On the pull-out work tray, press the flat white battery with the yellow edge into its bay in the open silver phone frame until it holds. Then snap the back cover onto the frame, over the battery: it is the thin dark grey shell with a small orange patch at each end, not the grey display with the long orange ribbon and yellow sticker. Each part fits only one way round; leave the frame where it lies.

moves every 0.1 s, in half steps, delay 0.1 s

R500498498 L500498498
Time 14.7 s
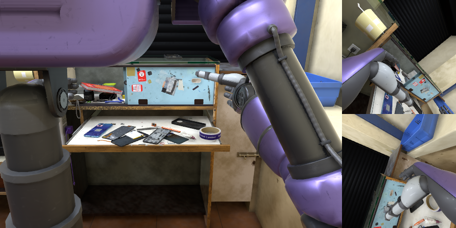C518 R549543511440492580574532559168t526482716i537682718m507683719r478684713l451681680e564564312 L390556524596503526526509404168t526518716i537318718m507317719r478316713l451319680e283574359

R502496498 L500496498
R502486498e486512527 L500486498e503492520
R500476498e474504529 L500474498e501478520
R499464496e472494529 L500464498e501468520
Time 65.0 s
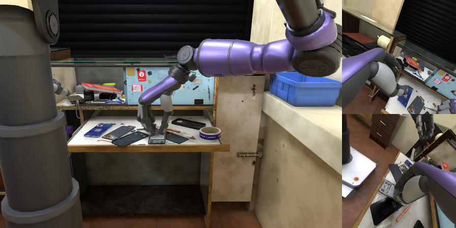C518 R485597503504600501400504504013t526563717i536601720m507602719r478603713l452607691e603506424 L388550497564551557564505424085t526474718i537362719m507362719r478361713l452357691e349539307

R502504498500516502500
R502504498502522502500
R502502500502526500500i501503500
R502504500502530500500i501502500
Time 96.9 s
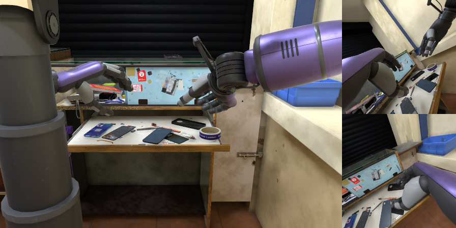C518 R521559489442558557570500571078t526530718i537634719m507634719r478635713l452639691e634480357 L448559492556570544446571455098t526480718i537356719m507356719r478355713l452352692e281480466

L500498498
hold
hold
hold
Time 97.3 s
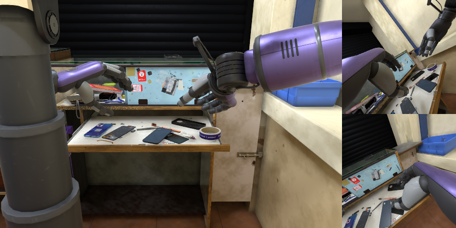C518 R521559489442558557570500571078t526530718i537634719m507634719r478635713l452639691e634480357 L448559492556570544445571456098t526480718i537356719m507356719r478355713l452352692e281480466

hold
hold
hold
hold
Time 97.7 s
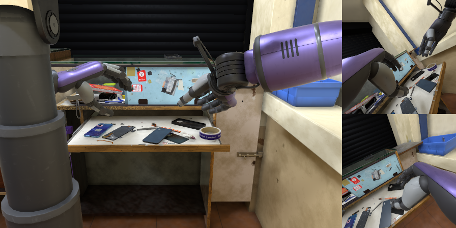C518 R521559489442558557570500571078t526530718i537634719m507634719r478635713l452639691e634480357 L448559492556570544445571456098t526480718i537356719m507356719r478355713l452352692e281480466

hold
hold
hold
hold
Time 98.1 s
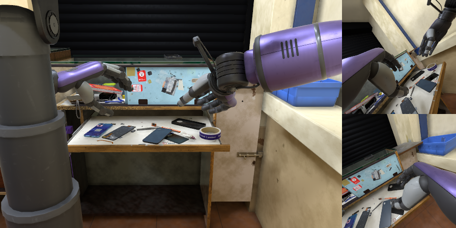C518 R521559489442558557570500571078t526530718i537634719m507634719r478635713l452639691e634480357 L448559492556570544445571456098t526480718i537356719m507356719r478355713l452352692e281480466

done
